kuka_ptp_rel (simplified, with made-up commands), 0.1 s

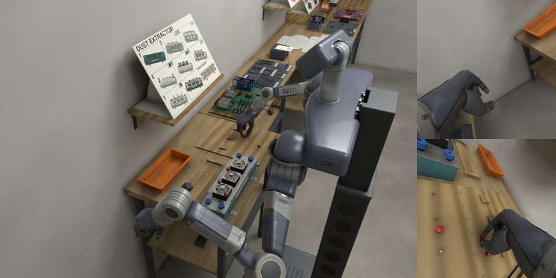R joints 88 78 -109 94 105 -44 -50, 423 -346 15, 0 0 -100, 71 70 0, 3, tips 15 32 124, 16 56 126, 6 43 68, -10 41 61, -21 40 55. L joints 93 59 -61 101 65 -84 -8, 418 464 153, -1 0 -100, -100 1 1, 11, tips 15 -29 125, 15 -65 126, 7 -44 74, -10 -40 66, -21 -39 60. Torso joints 552. Base. Camera -69 1030 1064, 36 -72 -59, -90 -45 -1

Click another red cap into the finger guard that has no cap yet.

R: PTP_REL {A1 0.02, A2 0.92, A3 0.19, A4 0.52, A5 0.63, A6 -0.06, A7 0.33}
R: GRIP(0.0)
L: PTP_REL {A1 -0.02, A2 0.10, A3 0.08, A4 0.00, A5 0.09, A6 -0.07, A7 0.04}
L: GRIP(10.2)
